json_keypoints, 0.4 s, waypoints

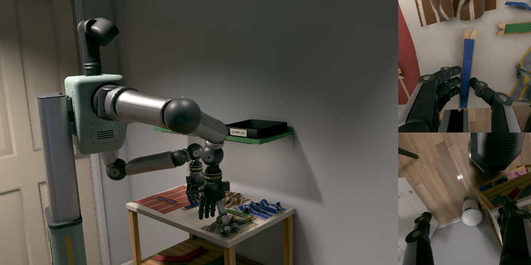R 348 -368 148, 0 0 -100, 0 100 0, 126, tips 0 -75 145, 23 74 147, 0 74 147, -23 74 147. L 475 77 56, 0 0 -100, 19 -98 1, 16, tips 0 18 145, 23 -16 146, 0 -16 146, -23 -15 147. Base. Camera -218 -1583 701, 39 90 -18, 91 -41 -6
{"right": {"points": [348.6, -368.6, 267.7, 348.4, -441.5, 147.6, 348.5, -295.4, 147.9], "thumb": [0.0, -75.3, 145.1], "index": [23.0, 73.6, 146.7], "middle": [0.0, 73.6, 146.7], "ring": [-23.0, 73.6, 146.7]}, "left": {"points": [474.8, 78.0, 176.2, 478.5, 59.7, 56.3, 471.5, 95.2, 56.1], "thumb": [0.0, 18.0, 144.7], "index": [23.0, -15.6, 146.1], "middle": [0.0, -15.8, 146.1], "ring": [-23.0, -15.5, 146.5]}, "base": [0.0, 0.0, 0.000]}

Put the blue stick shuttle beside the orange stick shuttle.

{"right": {"points": [348.4, -368.6, 267.7, 348.3, -441.5, 147.6, 348.4, -295.4, 147.8]}, "left": {"points": [451.9, 145.9, 178.8, 449.4, 135.2, 58.8, 454.5, 155.7, 58.8], "thumb": [0.0, 10.2, 142.0], "index": [23.0, -11.3, 144.6], "middle": [0.0, -12.7, 145.1], "ring": [-23.0, -11.3, 145.3]}}
